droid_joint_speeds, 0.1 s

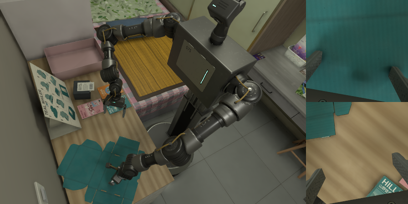R joints 64 41 -99 107 -48 -28 98, 464 -191 131, 21 26 -94, 71 -70 -3, 110. L joints 65 5 -126 39 -30 15 74, 615 121 17, 12 -27 -96, -91 -41 0, 110. Torso joints 929. Base. Camera 750 398 1227, -41 -40 -82, -82 56 14

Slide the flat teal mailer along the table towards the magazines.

[0.00, 0.01, 0.00, 0.01, 0.00, 0.00, 0.00, 0.00, 0.00, 0.11, 0.26, 0.52, -0.14, -0.59, 0.44, 0.00, -0.001, 0.000, 0.000, 0.00]
